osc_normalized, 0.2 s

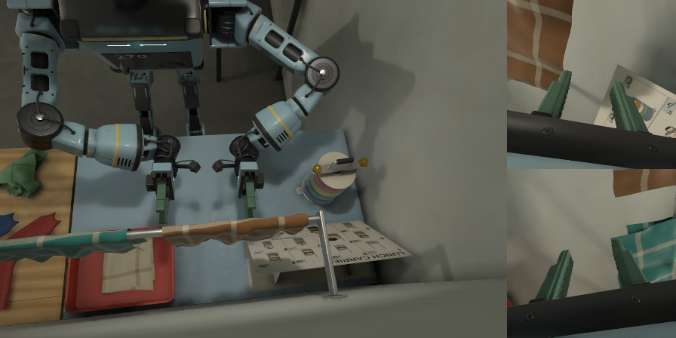R 627 38 292, 96 -3 29, -28 4 96, 48. L 638 261 283, 96 -5 29, 29 -6 -96, 48. Base. Camera 831 164 1106, -35 14 -93, 12 99 10

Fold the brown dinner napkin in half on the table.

[0.069, 0.124, 0.126, -0.041, -0.196, -0.003, 0.10, 0.069, 0.128, 0.097, -0.039, -0.190, 0.015, 0.09, 0.000, 0.000, 0.000]
